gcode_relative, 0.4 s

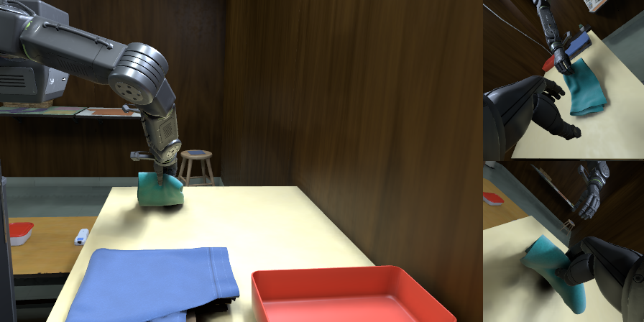R 388 55 102, 0 25 -97, 1 97 25, 5, tips 14 34 103, 17 52 106, 3 51 105, -11 47 103, -23 47 92. L 355 288 173, 7 -19 -98, -33 92 -21, 66, tips 12 0 104, 17 -79 105, 3 -79 105, -11 -79 103, -23 -79 90. Base. Camera 419 -1160 454, 17 96 -23, 99 -16 4

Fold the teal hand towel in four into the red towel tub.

T1 G91 G1 X3.9 Y-0.3 Z41.4 A-2.1 B-0.3 C-2.6 S0.0
T1 M100 (little) 0.0 -1.5 0.0
T2 G91 G1 X0.0 Y0.0 Z0.0 A0.0 B0.0 C0.0 S65.6
